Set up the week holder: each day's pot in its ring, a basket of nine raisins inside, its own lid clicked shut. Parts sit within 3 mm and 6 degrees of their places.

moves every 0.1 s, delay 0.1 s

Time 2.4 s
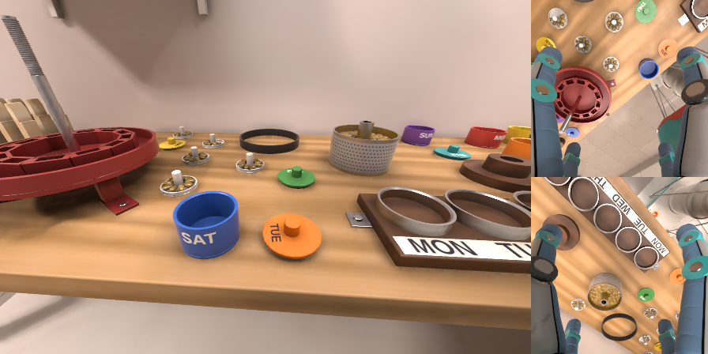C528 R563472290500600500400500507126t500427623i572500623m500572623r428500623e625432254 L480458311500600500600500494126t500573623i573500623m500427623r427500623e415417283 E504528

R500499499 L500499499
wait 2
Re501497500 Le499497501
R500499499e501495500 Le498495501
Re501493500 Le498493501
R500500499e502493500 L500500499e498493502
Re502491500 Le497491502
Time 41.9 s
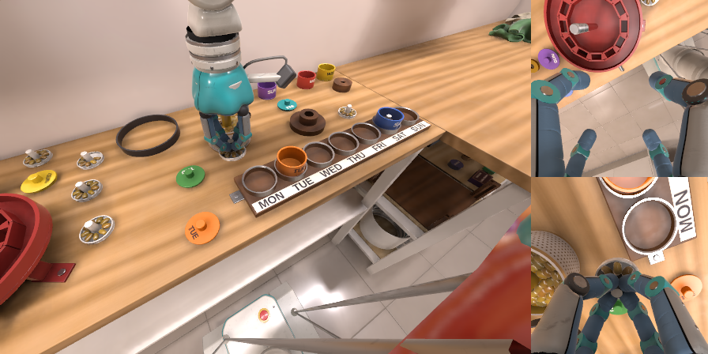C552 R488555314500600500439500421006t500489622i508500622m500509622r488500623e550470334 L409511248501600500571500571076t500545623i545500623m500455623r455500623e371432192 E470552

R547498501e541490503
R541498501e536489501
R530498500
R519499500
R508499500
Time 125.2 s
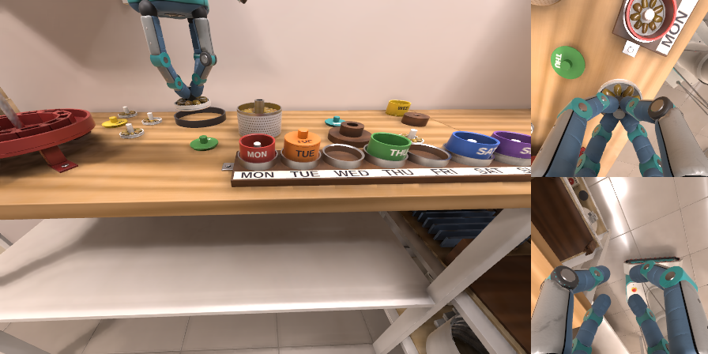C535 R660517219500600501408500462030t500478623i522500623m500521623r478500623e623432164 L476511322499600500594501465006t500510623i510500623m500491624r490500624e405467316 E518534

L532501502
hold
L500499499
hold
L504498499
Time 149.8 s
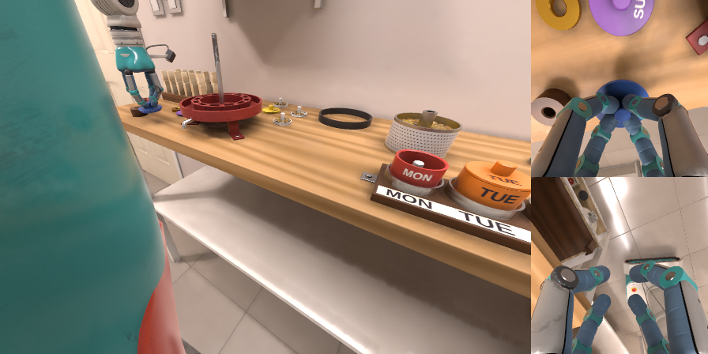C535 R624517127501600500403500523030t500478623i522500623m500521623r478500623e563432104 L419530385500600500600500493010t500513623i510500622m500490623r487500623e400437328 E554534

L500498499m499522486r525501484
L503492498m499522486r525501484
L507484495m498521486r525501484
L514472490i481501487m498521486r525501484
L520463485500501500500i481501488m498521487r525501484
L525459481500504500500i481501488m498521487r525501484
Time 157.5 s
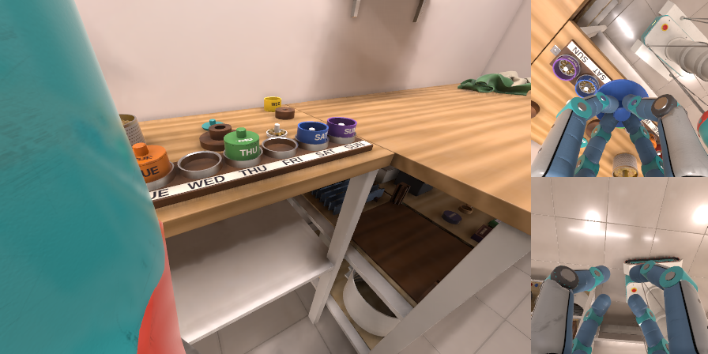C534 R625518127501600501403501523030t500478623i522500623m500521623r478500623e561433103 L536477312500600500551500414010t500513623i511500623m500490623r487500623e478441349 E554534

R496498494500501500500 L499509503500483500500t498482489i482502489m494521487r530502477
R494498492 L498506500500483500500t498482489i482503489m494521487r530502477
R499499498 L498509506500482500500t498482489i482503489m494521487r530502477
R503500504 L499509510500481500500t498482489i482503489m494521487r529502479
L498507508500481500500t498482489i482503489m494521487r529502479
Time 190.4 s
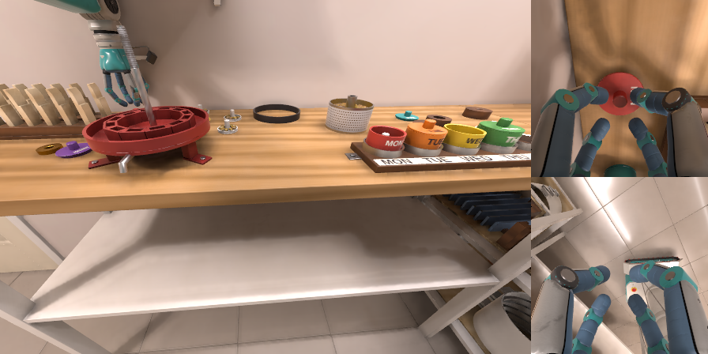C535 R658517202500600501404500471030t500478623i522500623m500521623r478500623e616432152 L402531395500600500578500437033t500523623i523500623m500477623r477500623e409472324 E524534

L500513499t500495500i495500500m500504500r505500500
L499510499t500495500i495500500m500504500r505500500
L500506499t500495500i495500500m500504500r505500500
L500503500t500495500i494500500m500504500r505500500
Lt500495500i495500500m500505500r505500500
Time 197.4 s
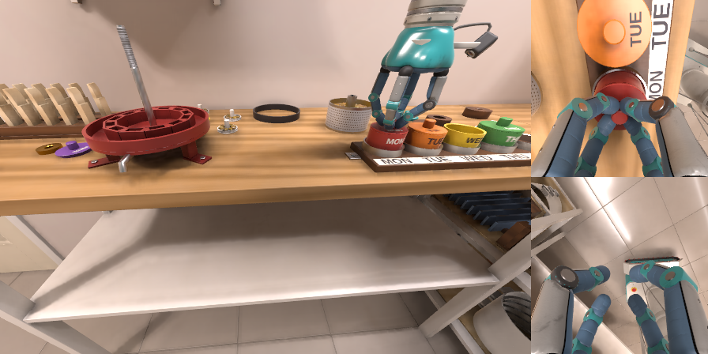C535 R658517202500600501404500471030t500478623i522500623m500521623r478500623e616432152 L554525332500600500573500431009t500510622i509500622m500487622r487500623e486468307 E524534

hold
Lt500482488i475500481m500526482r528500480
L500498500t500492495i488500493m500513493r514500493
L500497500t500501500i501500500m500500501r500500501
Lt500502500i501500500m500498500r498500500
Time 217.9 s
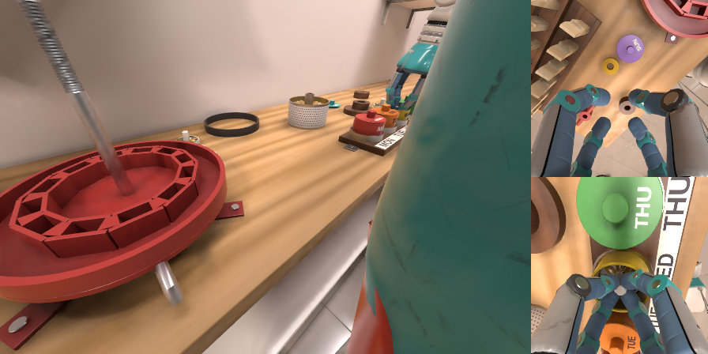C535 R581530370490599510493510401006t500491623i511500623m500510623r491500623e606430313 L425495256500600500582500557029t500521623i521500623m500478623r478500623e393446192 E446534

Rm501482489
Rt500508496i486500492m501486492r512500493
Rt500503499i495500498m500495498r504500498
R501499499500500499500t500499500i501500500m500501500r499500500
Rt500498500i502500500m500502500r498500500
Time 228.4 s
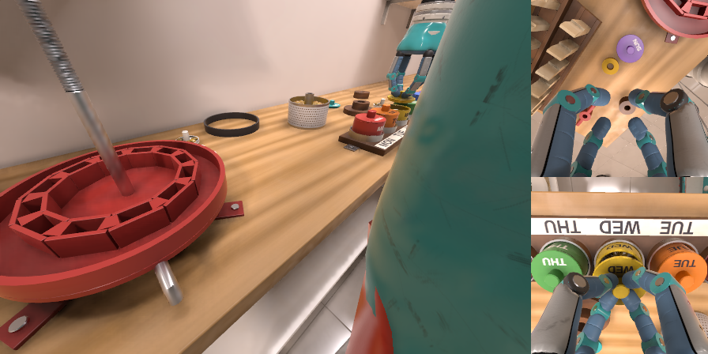C535 R581521370500600500400500506009t500489622i513500622m500512623r490500622e600425315 L425495256500600500582500557029t500521623i521500623m500478623r478500623e393446192 E446534

R500507500t501520487m502471479
R501510501t501520487m502471479
R501509500t501520487m502471479
R500508500t501520487m502471479
R500508499t501520487m502471479
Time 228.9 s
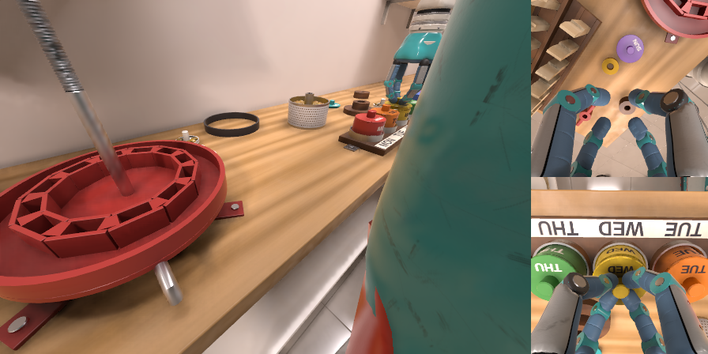C535 R581526371500600500400500506009t500489622i513500622m500512623r490500622e600426317 L425495256500600500582500557029t500521623i521500623m500478623r478500623e393446192 E446534

R500509499t501520487m502471479
R500514500t501520487m502471479
R500515500i471500479m500471478r529500478
R500515500
R500511500
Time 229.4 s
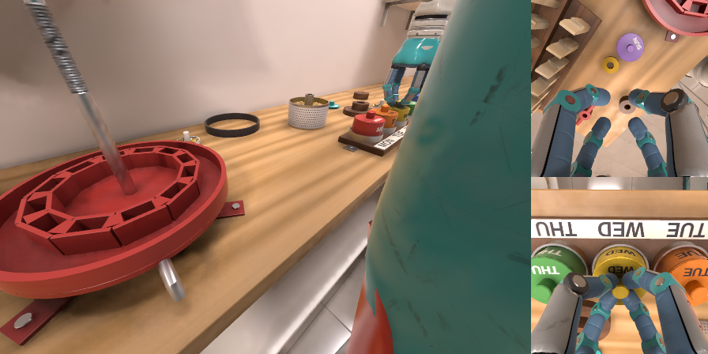C534 R582527372500600501400500506009t500489622i513500622m500511622r490500622e600427319 L425495256500600500582500557029t500521623i521500623m500478623r478500623e393446193 E446534

R500505500
R500499499
R500495499
R500493499
hold
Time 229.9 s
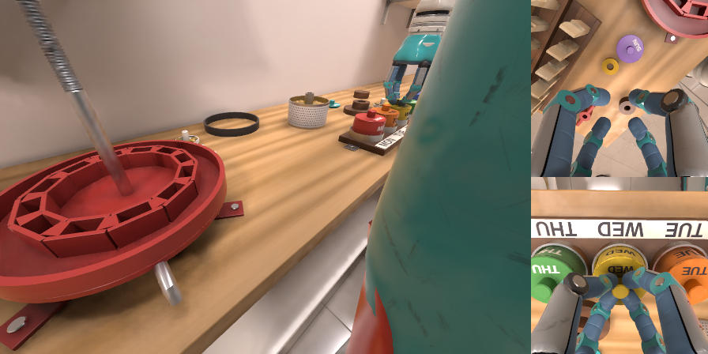C535 R581526371500600500400500506009t500489622i513500622m500511622r490500622e600427318 L425495256500600500582500557029t500521623i521500623m500478623r478500623e393446192 E446534

R501496500
hold
hold
hold
R500503500
R500506500
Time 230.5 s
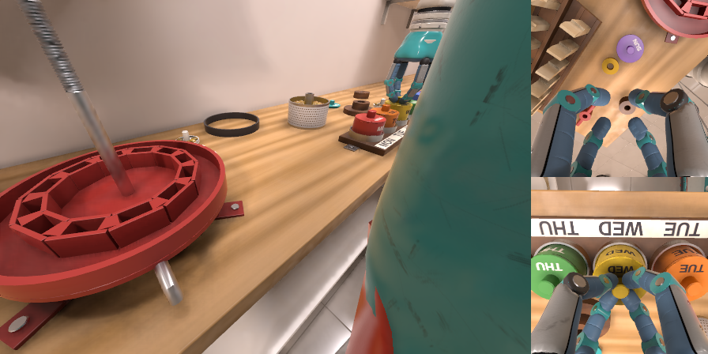C535 R582525371500600500400500506009t500489622i513500622m500511622r490500622e600426317 L425495256500600500582500557029t500521623i521500623m500478623r478500623e393446192 E446534

R500505499
hold
hold
hold
E508500
E531500
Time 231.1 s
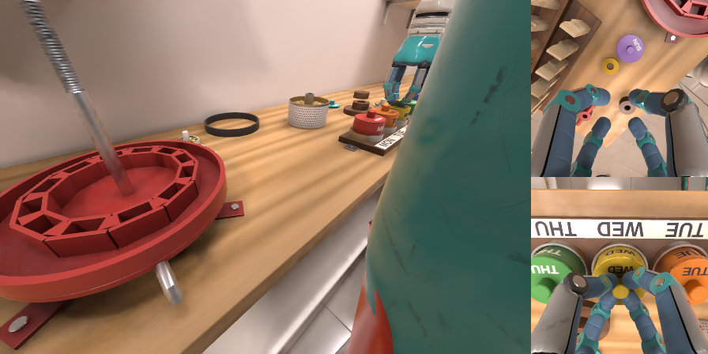C534 R581526371500600500400500506009t500489622i513500622m500511622r490500622e600427318 L425495256500600500582500557029t500521623i521500623m500478623r478500623e393446192 E446534

E564500
E596500
E616500
E619500
E604500
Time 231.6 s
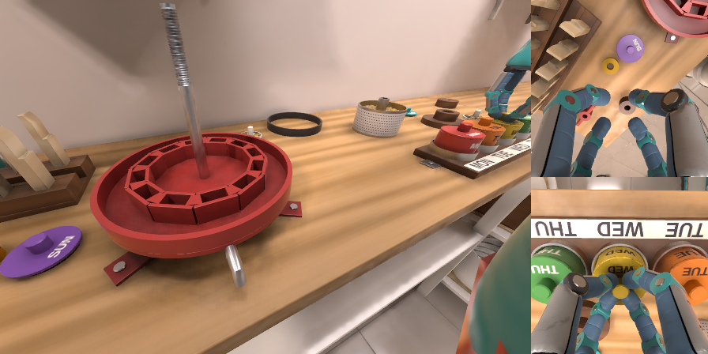C535 R625526335500600500408500539009t500489622i513500622m500511622r490500622e624427279 L439495279500600500596500526029t500521623i521500623m500478623r478500623e387446230 E466534

E572500
hold
hold
hold
hold
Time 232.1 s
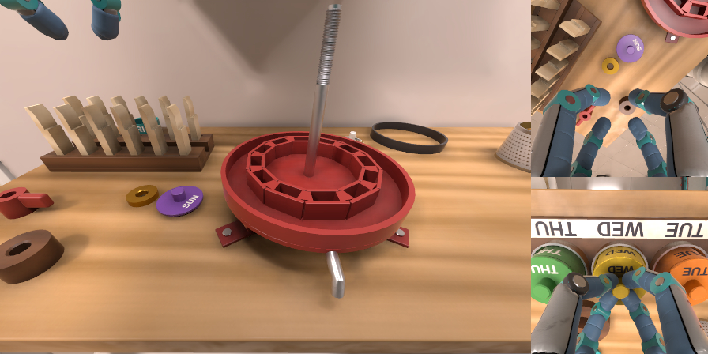C535 R655526281500600500429500571009t500489622i513500622m500511622r490500622e634427229 L462495298500600500599500489029t500521623i521500623m500478623r478500623e396446272 E488534

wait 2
Ri472500480m500472480r527500480 L499499500t500501500i501500500m500499500
R500499500501500500500t500510495i485500492m500485492r514500492 L492501501500502500500t500510500i510500500m500491500r491500500
Rt500499500i500500501m500499500r500500501 L482503503501504499500t500518500i518500500m500483500r483500500
R500498500t500498500i501500500m500501500r499500500 L466504503502506499500t500521500i522500500m500479500r478500500
Rt500497500i502500500m500502500r498500500 L453504505503509499500i516500500r484500500
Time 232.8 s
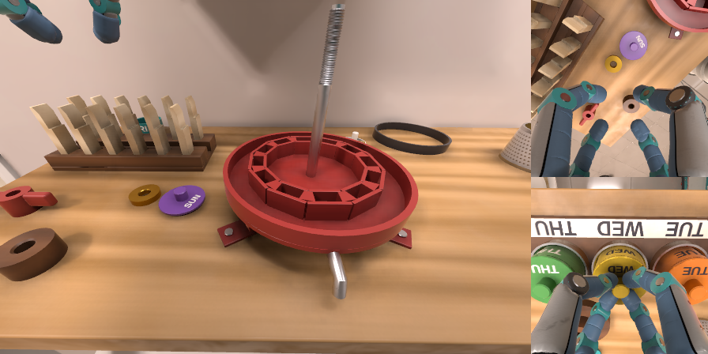C535 R656526280500600501430500571011t500488623i514500623m500512623r489500623e634427228 L459496299500600501599500485045t500530623i529500623m500471624r472500623e393447270 E488534

Rt500497499i503500499m500503499r497500499 L449504511503512499500
R500497499t500493499i507500499m500508499r491500499 L451504520503514499500
R500493499t500494500i507500500m500507500r491500500 L457507531503514499500
R500489501i504500501 L463509539503514499500
R500487506t500498501r497500501 L468511544503514498500
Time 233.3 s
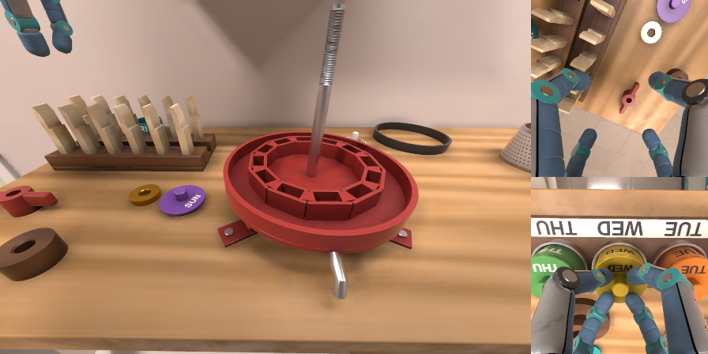C535 R656525280500600501430500571025t500480622i520500622m500519622r482500622e634426228 L434499308503600506593499464075t500544623i544500623m500456623r456500623e377453259 E488534

R500487514 L474511548503514498500
R500488526500498500500 L481510551503513498500
R500491538500496500500 L489509553503512499500
R502495545500496501500 L500509553503510499500
R503499546500496501500 L512511551502506499500
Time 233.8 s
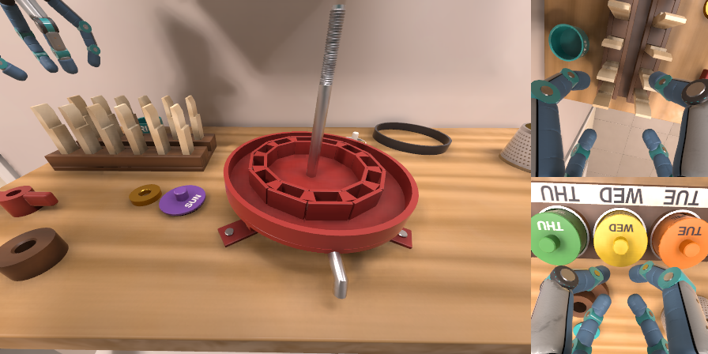C535 R656519291500600501428500569029t500478623i521500623m500521623r479500623e636429232 L422505334509599508582498443075t500544623i544500623m500456623r456500623e384460266 E488534

R502501542500496500500 L521519544501503500500
R500501535500497500500 L525528535
R499500524 L521534524
R499499514501499499500 L514534514
R500499506 L506527505
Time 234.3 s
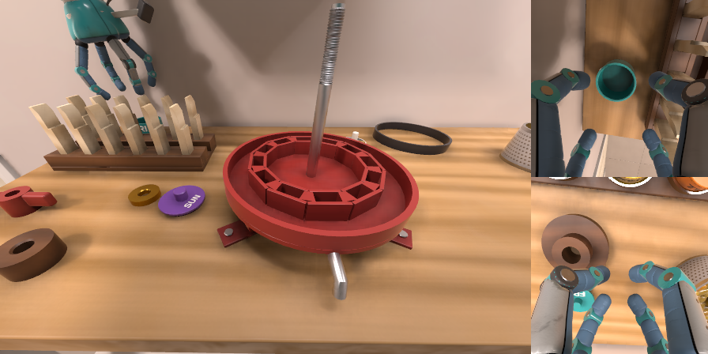C535 R656520311499600500424499565029t500478623i521500623m500521623r479500623e641440245 L431517355510599509578498438075t500544623i544500623m500456623r456500623e408467280 E488534

L502517501
L500508499
hold
hold
hold
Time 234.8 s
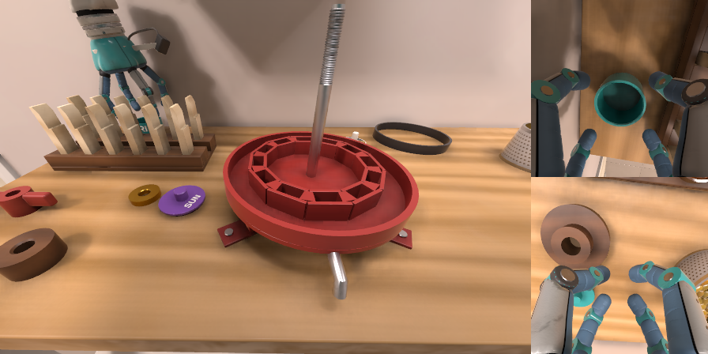C535 R656520313500600501423500564029t500478623i521500623m500521623r479500623e641441246 L432527357510599509579498438075t500544623i544500623m500456623r456500623e411471281 E488534

hold
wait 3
L499507500t500495500i495500500m500505500r505500500
L498514501501500500500
L499517500t500495500i495500500m500505500r505500500
L500513500t500495500i495500500m500505500r505500500
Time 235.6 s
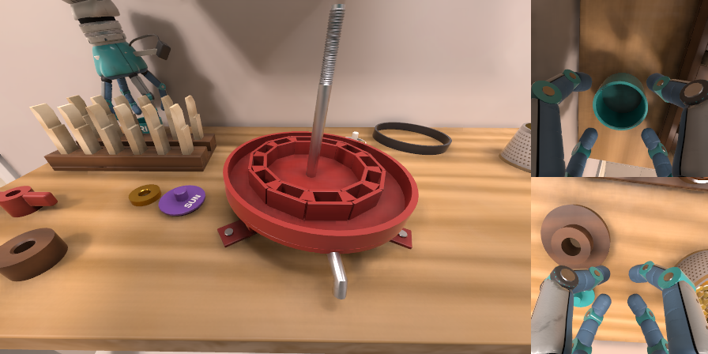C535 R656520313500600501423500564029t500478623i521500623m500521623r479500623e641441246 L432530357510599510579498438069t500541623i542500623m500459623r459500623e411473281 E488534

L501508499t500495500i495500500m500505500r505500500
L501503499t500495500i495500500m500506500r505500500
Lt500495500i495500500m500506500r505500500
Lt500495500i495500500m500506500r505500500
Lt500499500i498500500m500501500r501500500
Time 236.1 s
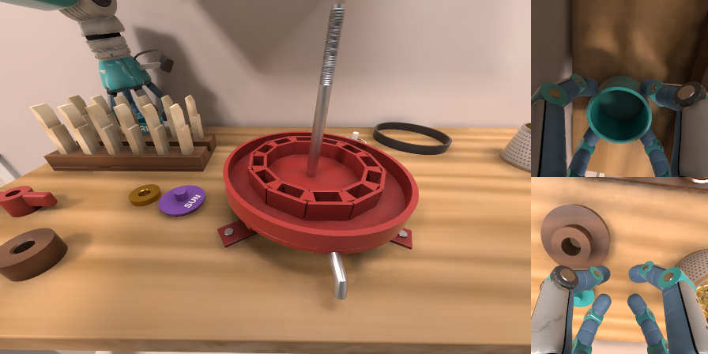C535 R656520313500600501423500564029t500478623i521500623m500521623r479500623e641441246 L432534357510599510579499438055t500534623i535500623m500466624r465500623e412475281 E488534

L500498500t500495498i492500498m500509497r508500498
L500494500t500489496i484500495m500517494r516500495
L500489499t500485495i479500493m500522492r521500493
L500485499
R500498498 L500484499
L500486499
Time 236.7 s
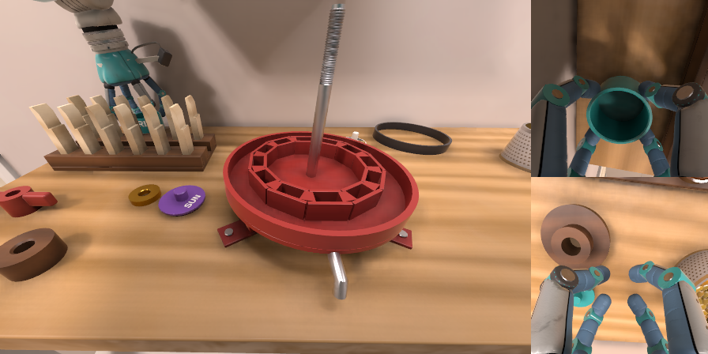C535 R656520313500600501423500564029t500478623i521500623m500521623r479500623e641441246 L432530357510599510579499438052t500533623i533500623m500467623r467500623e411473281 E488534

R501499499 L500489499
L500493499
hold
hold
R500494499499500501500 L498490498500499500500
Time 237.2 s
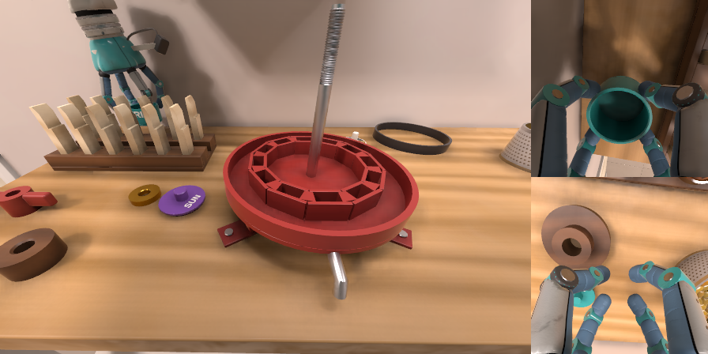C535 R656520313500600501423500564029t500478623i521500623m500521623r479500623e641441246 L432527357510599510579499438052t500533623i533500623m500467623r467500623e411471281 E488534

R500488499 L495480496
R500480499 L490466492500498499500
R500476499 L484456487499497499500
R500480499 L478451483500496500500
R500487499 L474455479500496500500
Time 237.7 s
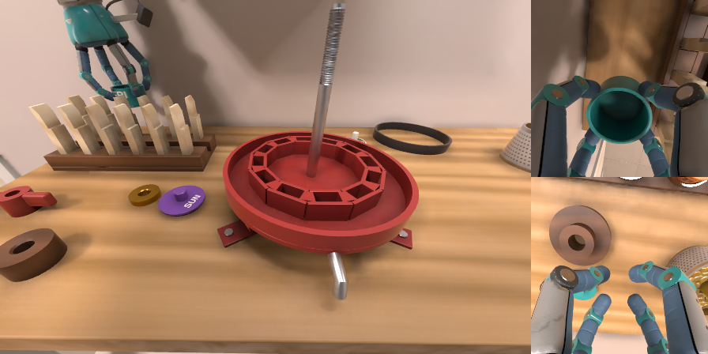C535 R656513313500600500423500564029t500478623i521500623m500521623r479500623e641440245 L428514354510599510580498441052t500533623i533500623m500467623r467500623e404465279 E488534

R500493499 L472461475500496500500
L471469472499496500500
L471479469
L473487469500499500500
L479494475500499500500
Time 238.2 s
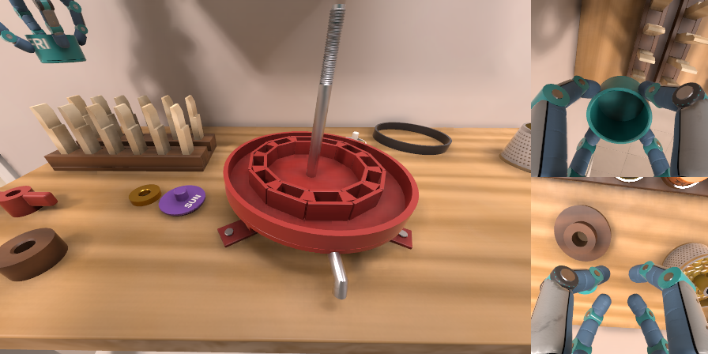C535 R656510313499600500423500564029t500478623i521500623m500521623r479500623e641439244 L413496341509599511584498446052t500533623i533500623m500467623r467500623e386456268 E488534

L486498484
L494500492
hold
hold
hold
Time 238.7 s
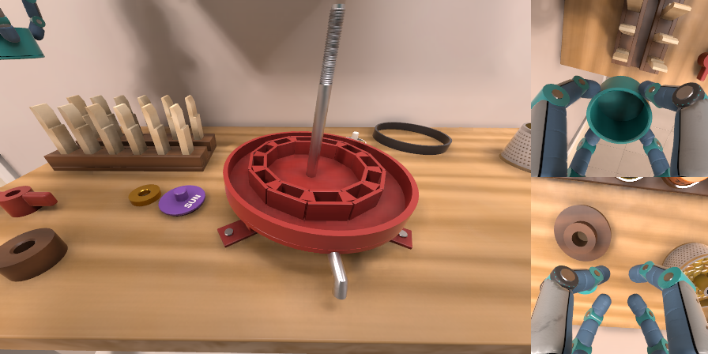C535 R656510313499600500423500564029t500478623i521500623m500521623r479500623e641439244 L406495333509599511585498447052t500533623i533500623m500467623r467500623e378456261 E488534

B499500499
B494500497
R500499499 B488500494
B482500490
B476500486
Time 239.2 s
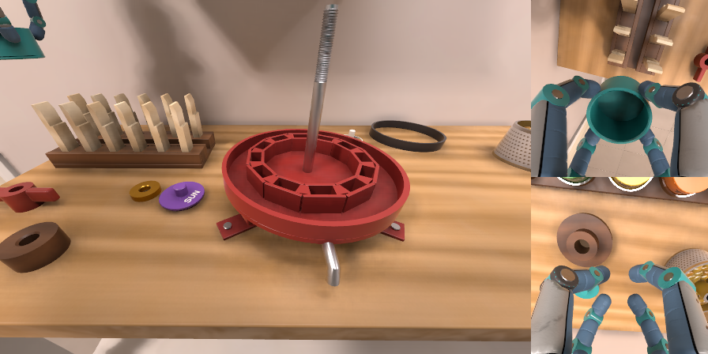C535 R656510313499600500423500564029t500478623i521500623m500521623r479500623e640439245 L406495333509599510585498447052t500533623i533500623m500467623r467500623e378455261 E488534

B470500482
B463500479
R501498498 L501498499 B458499476
R501498497 B453499473
B448499466
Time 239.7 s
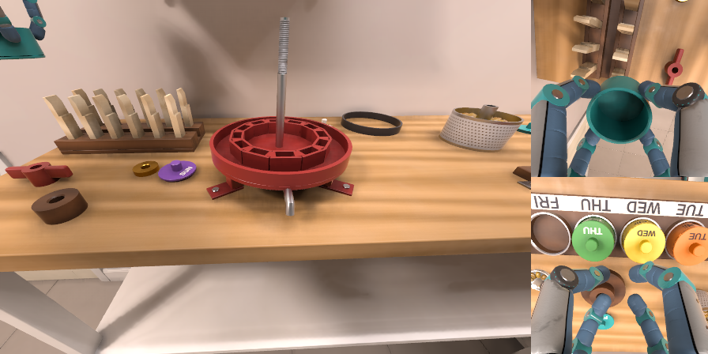C535 R656510313499600500423500564029t500478623i521500623m500521623r479500623e640439247 L407495333509599511585498447052t500533623i533500623m500467623r467500623e378455262 E488534

B443500462
B439500458
R501498498 B435500455
L500498499 B432500451
R501499498 B430500448
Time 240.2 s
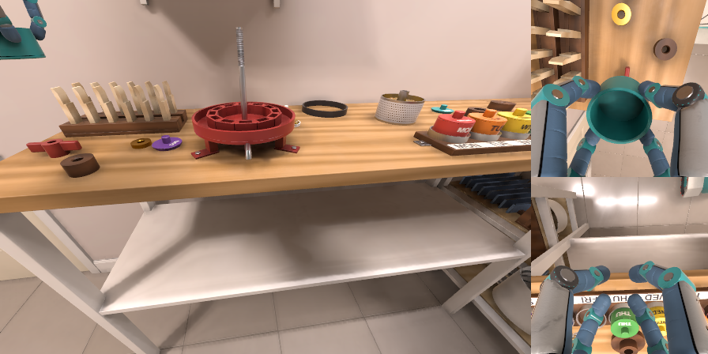C535 R657510313499600500423500564029t500478623i521500623m500521623r479500623e640439249 L407495334509599510585498447052t500533623i533500623m500467623r467500623e377455263 E488534

L501498499 B428500446
B427501444
B426501444
B425501445
B425501444
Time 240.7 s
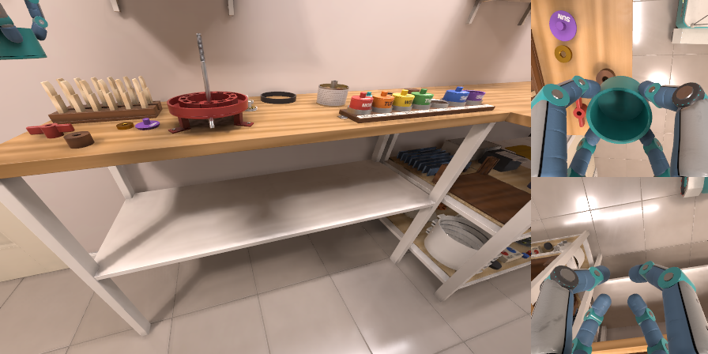C535 R657510313499600500423499564029t500478623i521500623m500521623r479500623e639439250 L407495334509599511585498447052t500533623i533500623m500467623r467500623e377456264 E488534

Lm499520493 B426501444
B428500446
B430501446
B433501446
B436501448
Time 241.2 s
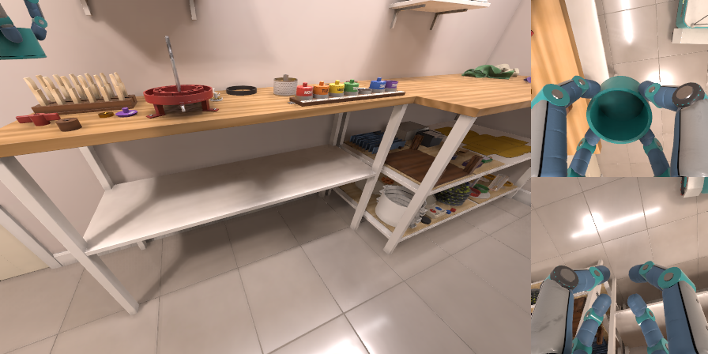C534 R657510313499600500424500564029t500478623i521500623m500521623r479500623e640439244 L407495334509599511585498447052t500533623i533500623m500467623r467500623e378456261 E488534

Lm499520493 B439500450
Lm499520493 B443500452
Lm499520493 B448500454
Lm499520493 B453500455
Lm499520493r520501493 B458500458
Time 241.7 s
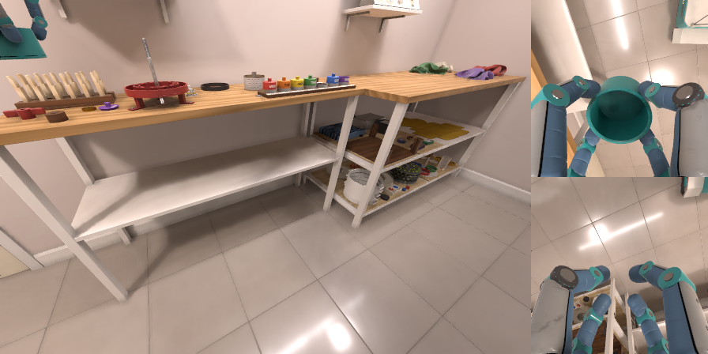C534 R657510313499600500423499564029t500478623i521500623m500521623r479500623e640439248 L407495334509599511585498447052t500533623i533500623m500467623r467500623e378456263 E488534

R499499501 Lm499520493r520501493 B463499461
L499499500m499520493r520501493 B469499465
Lm499520493r520501493 B476499466
Lm499520493r520501493 B482498470
Lm499520493r520501493 B488498477
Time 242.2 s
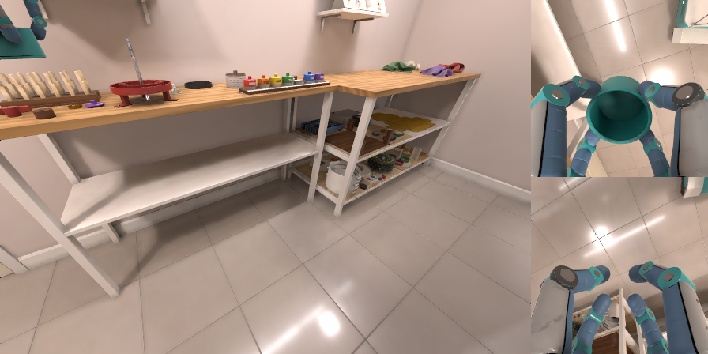C534 R657510313499600500423500564029t500478623i521500623m500521623r479500623e640439247 L407495334509599511585498447052t500533623i533500623m500467623r467500623e378456262 E488534

R499499502 L499500500i481501493m499520493r520501493
Li481501493m499520493r520501493 B503497485
R499499501 L499499500i481501493m499520493r520501493 B511496484
Li481501494m498520494 B520496481
Li481501494m498520494 B530495479
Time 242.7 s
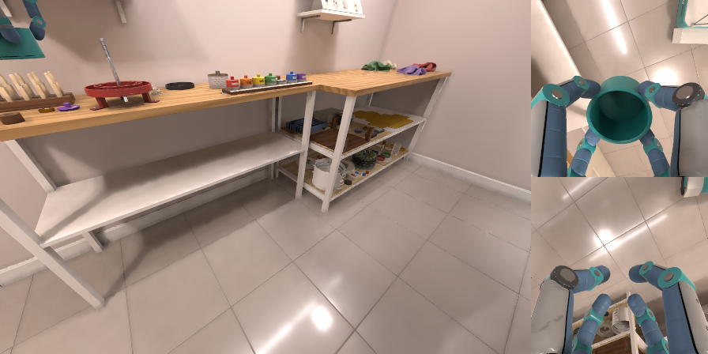C534 R656510313499600500424500564029t500478623i521500623m500521623r479500623e640439246 L406495334509599511585498447052t500533623i533500623m500467623r467500623e378456259 E488534

R501500501 Li481501494m498520494 B539495476
Lm498520493r520501493 B546495470
L501499501m498520493r520501493 B553494463
Lm498520493r520501493 B559493457
Lm498520493r520501493 B565493452
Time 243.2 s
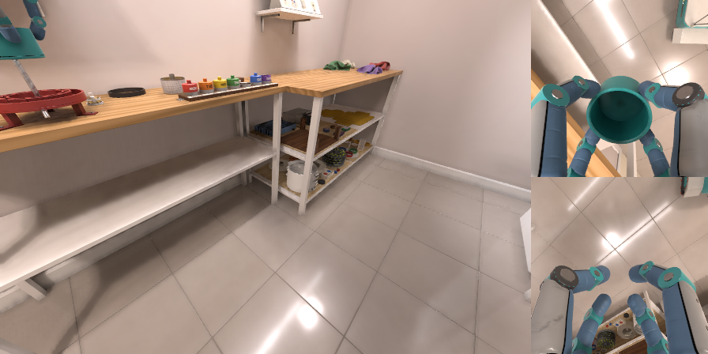C534 R657510313499600500424500564029t500478623i521500623m500521623r479500623e641439245 L407495334509599511585498447052t500533623i533500623m500467623r467500623e378456255 E488534

R500500500 Lm498520493r520501493 B569492448
Lm498520493r520501493 B571491446
R501499500 L501499501i481501493m498520493r520501493 B572490446
L501499500i481501493m498520493r520501493 B573489447
Lm498520493r520501493 B572488448
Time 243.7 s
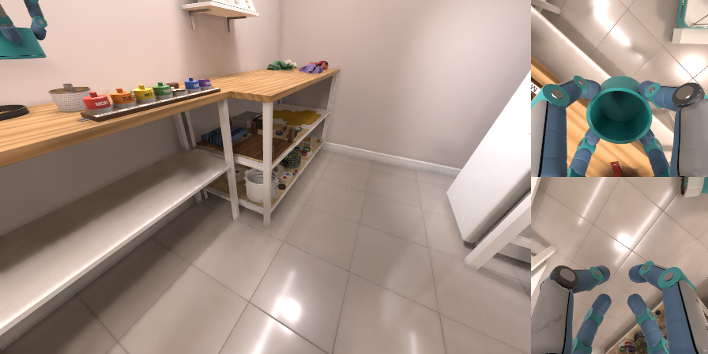C534 R657510313499600500423500564029t500478623i521500623m500521623r479500623e641439244 L407495334509599511585498447052t500533623i533500623m500467623r467500623e378456254 E488534

Li481501494m498520494r520501493 B569487450
Li481501494m498520494r520501493 B565486454
Li481501494m498520494r520501493 B560485461
Li481501493m498520493r520501493 B554484467
Li481501493m498520493r520501493 B547483474
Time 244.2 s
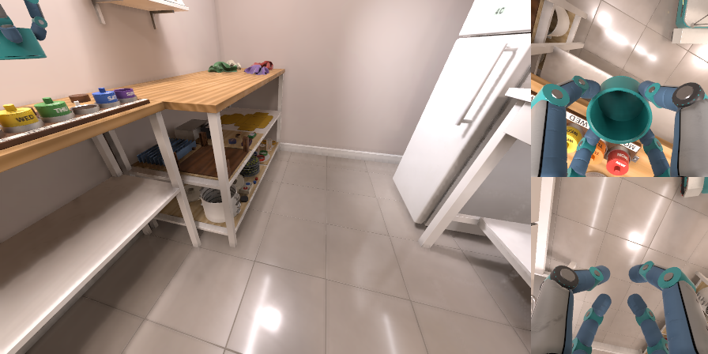C535 R657510313499600500423500564029t500478623i521500623m500521623r479500623e641439244 L407495334509599510585498447052t500533623i533500623m500467623r467500623e379456261 E488534

R500499499 Li481501493m498520493r520501493 B539482483
R499499500 L499498497i481501494m498520494r520501493 B530481492
R500498499 L500497497i481501494m498520494r520501493 B520480500
Li481501494m498520494r520501493 B511479510
Li481501494m498520493r520501493 B504478520
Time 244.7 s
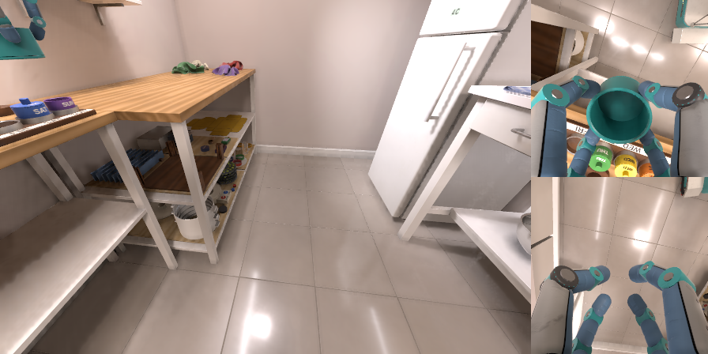C535 R657510313499600500424500564029t500478623i521500623m500521623r479500623e641439244 L407495333509599510585498447052t500533623i533500623m500467623r467500623e378455259 E488534

L499498497i481501494m498520493r520501493 B505478528
R499499500 Li481501494m498520493r520501493 B512480529
R500500502 Li481501494m498520494r520501493 B521480541
Li481501494m498520494r520501493 B530482558
R498499502 L498500500i481501494m498520493r520501493 B538484572
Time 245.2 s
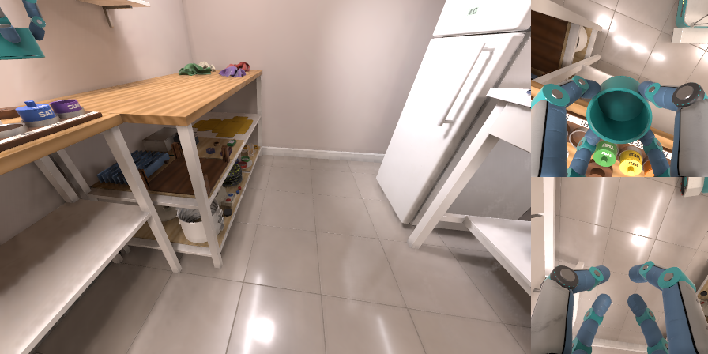C534 R656510313499600500423499564029t500478623i521500623m500521623r479500623e641439242 L406495333509599511585498447052t500533623i533500623m500467623r467500623e379456260 E488534

R498498502 Li481501494m498520493r520501493 B544487581
R499499502 L499499500i481501494m498520493r520501493 B550490589
R499499501 L499499500i481501494m498520493r520501493 B557493595
Li481501494m498520494r520501493 B562497600
R498499502 L498500501i481501494m498520494r520501493 B566500605
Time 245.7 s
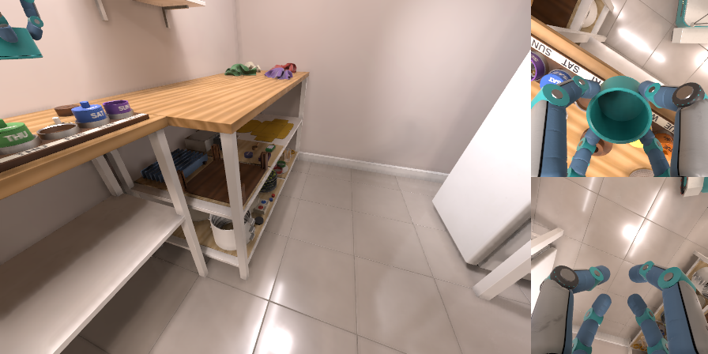C534 R656510314499600500424499564029t500478623i521500623m500521623r479500623e642440238 L406495333509599511585498447052t500533623i533500623m500467623r467500623e379456260 E488534

R499499501500499500500 Li481501494m498520493r520501493 B569504606
Li481501494m498520493r520501493 B570507599
Li481501494m498520493r520501493 B571510591
Li481501494m498520493r520501493 B571512580
R500499499 Li481501494m498520494r520501493 B569514566
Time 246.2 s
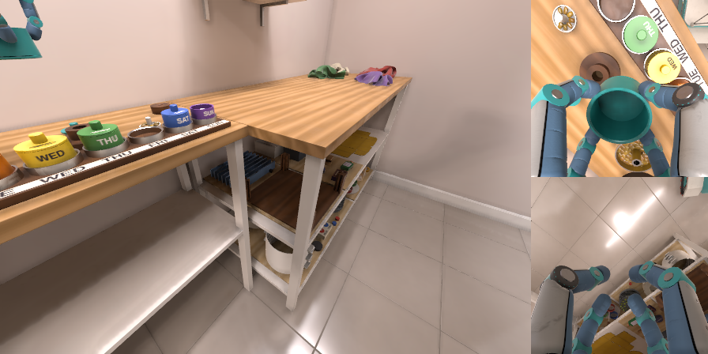C534 R656510314499600500423499564029t500478623i521500623m500521623r479500623e642440236 L406495333509599511585498447052t500533623i533500623m500467623r467500623e380456261 E488534

Li481501494m498520494r520501493 B565515552
R501498497 L501498499i481501494m498520493r520501493 B560516539
L502498500i481501494m497520493r520501493 B553517531
R500498498500501500500 Li481501494m497520493r520501493 B546518525
Li481501494m497520493r520501493 B539519518
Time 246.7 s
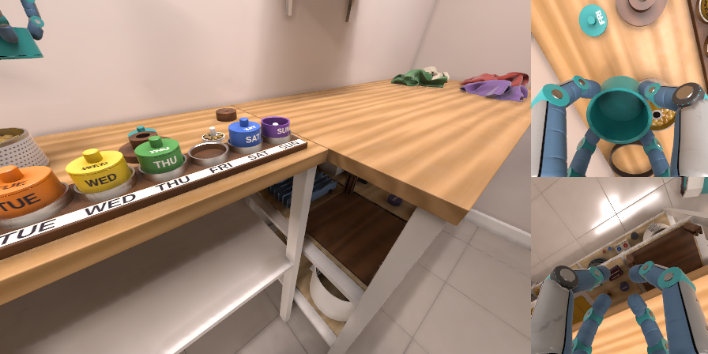C535 R656510313499600500423500564029t500478623i521500623m500521623r479500623e642439240 L406495333509599511585498447052t500533623i533500623m500467623r467500623e379456260 E488534

R500499497 Li481501494m497520494r520501493 B530520509
R501499497 L501498498i481501494m497520494r520501493 B521521500
Li481501494m497520493r520501493 B511522491
L501497498i481501494m497520493r520501493
R502498496 L502497498i481501494m497520493r520501493
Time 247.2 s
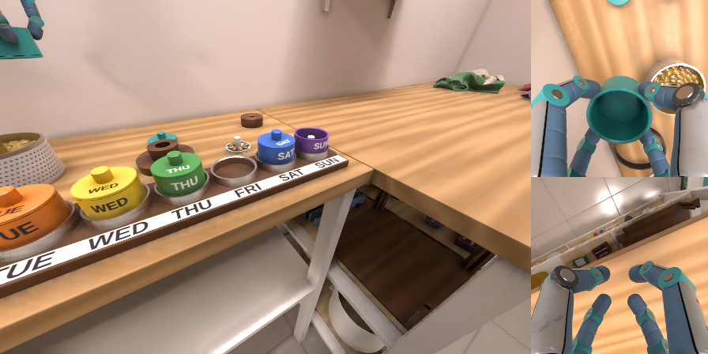C535 R656510313500600499424500564029t500479623i521500623m500521623r479500623e641439245 L406495333509599510585498447052t500533623i533500623m500467623r467500623e378455259 E488534

Li481501494m497520493r520501493
R499499500 Li481501494m497520493r520501493
Li481501494m497520493r520501493
Li481501494m497520493r520501493
Li481501494m497520493r520501493
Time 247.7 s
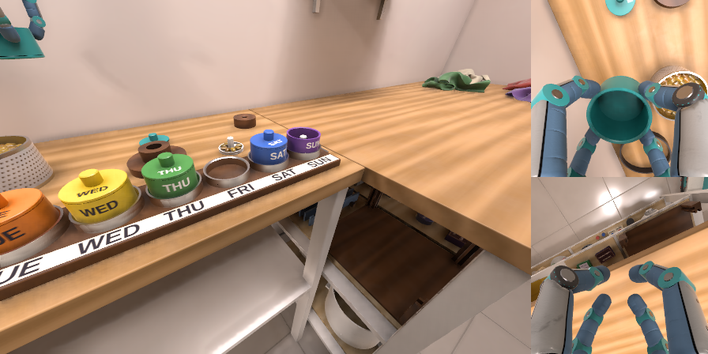C535 R656510313499600499424500564029t500478623i521500623m500521623r479500623e641439244 L406495333509599511585498447052t500533623i533500623m500467623r467500623e378455261 E488534

Li481501494m497520493r520501493
Li481501494m497520493r520501493
Li481501494m497520493r520501493
Li481501494m497520493r520501493 B500500500 E506500
Li481501494m497520493r520501493 E526500
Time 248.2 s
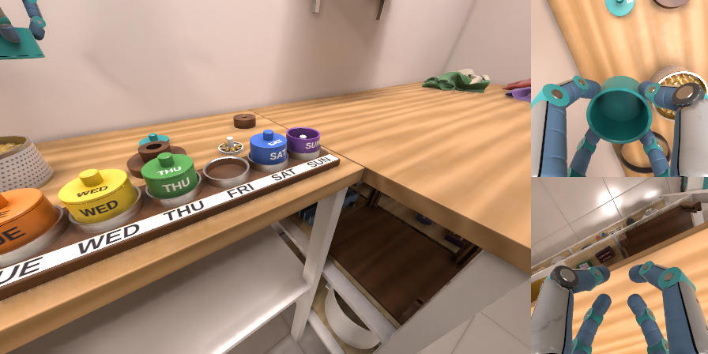C535 R656510313499600500424500565029t500478623i521500623m500521623r479500623e641439244 L406495334509599511585498447052t500533623i533500623m500467623r467500623e378456261 E488534

Li481501494m497520493r520501493 E558500
R499499500 L499498497i481501494m497520493r520501493 E589500
R499498500 L498497495i481502494m497520493r520501493 E608500
Li481502494m497520493r520501493 E607500
Li481502494m497520493r520501493 E588500
